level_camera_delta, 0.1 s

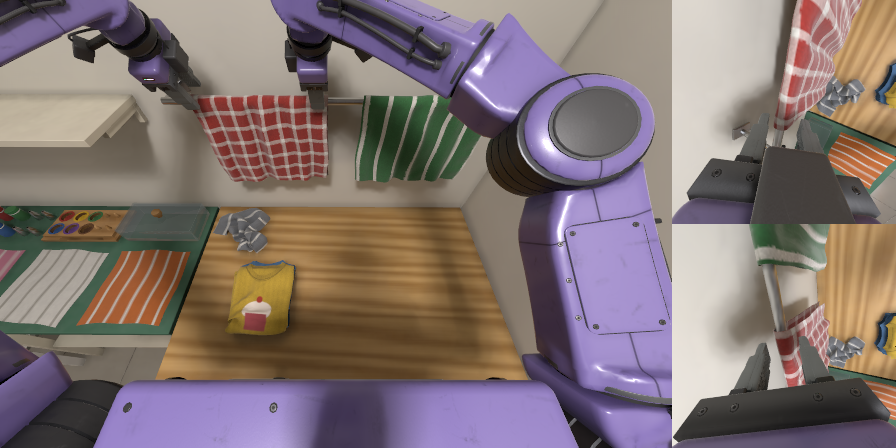R -39 240 515, 0 85 52, 0 52 -85, 42. L -309 240 514, 0 85 52, 1 52 -85, 42. Base. Head 0 54. Camera 1547, 0 81 58, 100 0 0

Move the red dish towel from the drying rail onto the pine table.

R500513507 L500513509500500500500 B500500500 E501500
